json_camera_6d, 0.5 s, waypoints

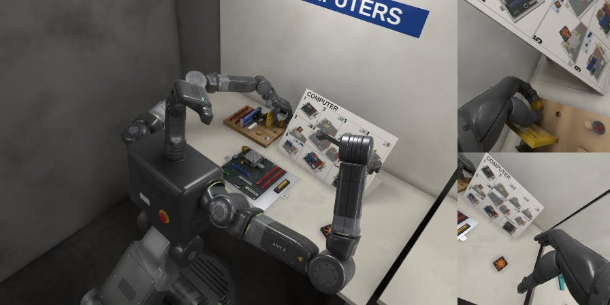R 362 74 1049, -1 72 69, 69 -50 53, 96, tips 15 -12 123, 21 106 124, 4 106 125, -13 107 122, -28 104 102. L 245 -143 1677, -1 72 69, -100 4 -5, 18, tips 15 -31 124, 23 -64 125, 6 -64 125, -10 -41 57, -22 -41 52. Base. Camera 1110, 1 -72 -69
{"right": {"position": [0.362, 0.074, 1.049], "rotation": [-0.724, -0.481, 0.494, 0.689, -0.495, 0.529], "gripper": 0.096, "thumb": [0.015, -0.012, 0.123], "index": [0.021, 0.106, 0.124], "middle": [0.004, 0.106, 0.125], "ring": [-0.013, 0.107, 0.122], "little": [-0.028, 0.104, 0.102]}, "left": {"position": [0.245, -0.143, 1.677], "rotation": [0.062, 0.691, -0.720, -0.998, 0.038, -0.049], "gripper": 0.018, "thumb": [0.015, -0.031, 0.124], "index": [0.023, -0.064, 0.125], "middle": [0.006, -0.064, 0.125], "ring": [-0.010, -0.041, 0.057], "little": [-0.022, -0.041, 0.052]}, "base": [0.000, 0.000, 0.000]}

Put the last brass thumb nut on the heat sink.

{"right": {"position": [0.361, 0.074, 1.049], "rotation": [-0.724, -0.482, 0.493, 0.689, -0.495, 0.529], "gripper": 0.096, "thumb": [0.015, -0.012, 0.123], "index": [0.021, 0.106, 0.124], "middle": [0.004, 0.106, 0.125], "ring": [-0.013, 0.107, 0.122], "little": [-0.028, 0.104, 0.102]}, "left": {"position": [0.246, -0.155, 1.665], "rotation": [0.062, 0.691, -0.720, -0.998, 0.038, -0.050], "gripper": 0.003, "thumb": [0.016, -0.043, 0.120], "index": [0.023, -0.058, 0.123], "middle": [0.005, -0.057, 0.122], "ring": [-0.010, -0.043, 0.056], "little": [-0.021, -0.041, 0.052]}, "base": [0.000, 0.000, 0.000]}
